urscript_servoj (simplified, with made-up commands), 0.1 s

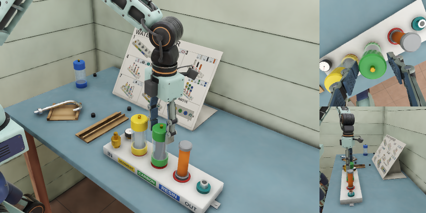R joints 15 36 -47 98 30 60 -58, 354 -385 1000, 0 0 -100, -25 -97 0, 64. Torso joints 378. Base. Camera -163 -768 1471, 68 52 -52, 63 -78 4
servoj([0.2696, 0.6258, -0.8260, 1.7076, 0.5230, 1.0387, -1.0170])
rq_move(136)
set_torso([0.378])
set_base([0.000, 0.000, 0.0000])

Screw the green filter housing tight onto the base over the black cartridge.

servoj([0.3430, 0.5867, -0.7164, 1.7079, 0.4455, 1.0121, -1.4054])
